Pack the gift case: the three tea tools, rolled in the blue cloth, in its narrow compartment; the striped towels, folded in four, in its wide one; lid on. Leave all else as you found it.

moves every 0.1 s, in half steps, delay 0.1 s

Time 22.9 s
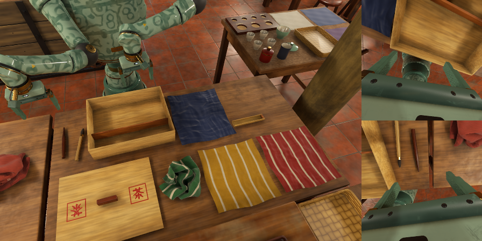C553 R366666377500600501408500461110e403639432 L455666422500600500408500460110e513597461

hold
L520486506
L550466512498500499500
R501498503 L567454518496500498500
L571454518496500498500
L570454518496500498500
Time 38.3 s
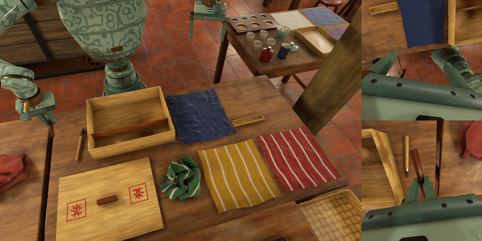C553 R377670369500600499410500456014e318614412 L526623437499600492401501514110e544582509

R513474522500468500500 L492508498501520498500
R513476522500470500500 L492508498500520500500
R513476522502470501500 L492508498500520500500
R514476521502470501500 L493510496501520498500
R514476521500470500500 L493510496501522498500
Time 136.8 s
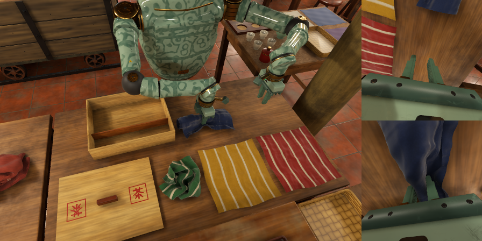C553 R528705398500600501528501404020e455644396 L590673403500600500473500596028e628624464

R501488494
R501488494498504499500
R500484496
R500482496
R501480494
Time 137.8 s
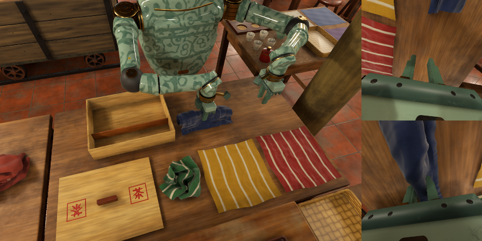C553 R528697398500600500529501404020e455638395 L590673403500600500473500596028e628624464

hold
R501494494
hold
hold
hold
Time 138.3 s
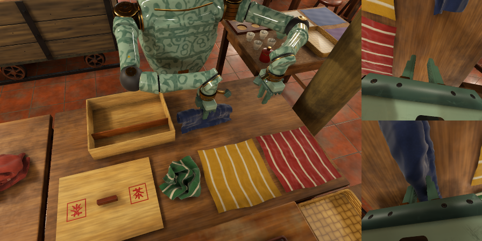C553 R528695398500600501529501404020e455637394 L590673403500600500473500596028e628624464

hold
hold
hold
hold
hold
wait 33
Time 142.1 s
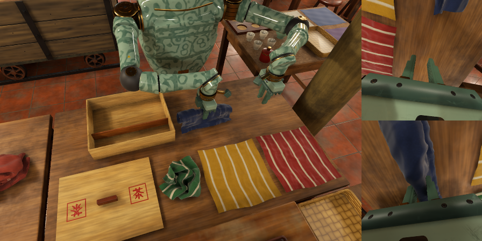C553 R528695398500600501529501404021e455637394 L590673403500600500473500596028e628624464

hold
hold
hold
hold
hold
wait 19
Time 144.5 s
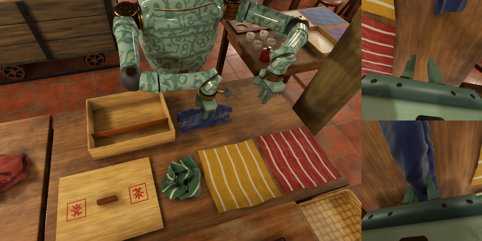C553 R528695398500600501529501404021e455637394 L590673403500600500473500596028e628624464

hold
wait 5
R498482495
R497464496
R497458496
R498460495
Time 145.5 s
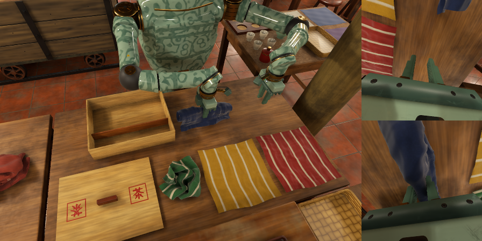C553 R527691398500600500529500404021e455634394 L590673403500600500473500596028e628624464

R498460495
R497458496
R497458496
R499460497
R499460497
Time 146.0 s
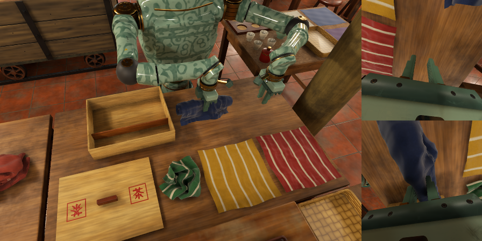C553 R527682398500600500529500404021e455626392 L590673403500600500473500596028e628624464

R496460495
R482462495498506499500
R471464496498508499500
R464468495
R462468494499508497500
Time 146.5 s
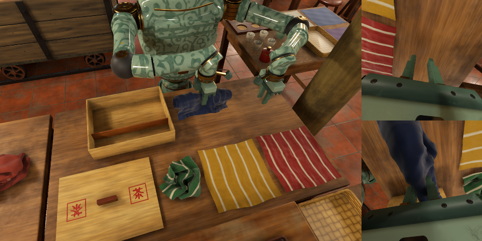C553 R523671399500600500527500404021e451619392 L590673403500600500473500596028e628624464

R462468494e460482500
R462470496500508500500e462484501
R452480493
R440492490
R434496489
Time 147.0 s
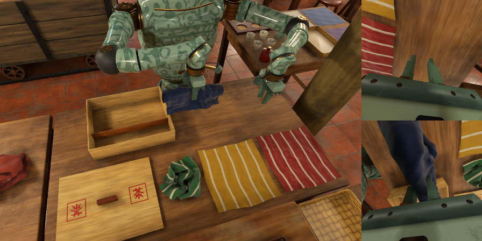C553 R513664398500600500525500403020e439614391 L590673403500600500473500596028e628624464

R431498490
R433498490498506499500
R433498490
R436498490
R434498489
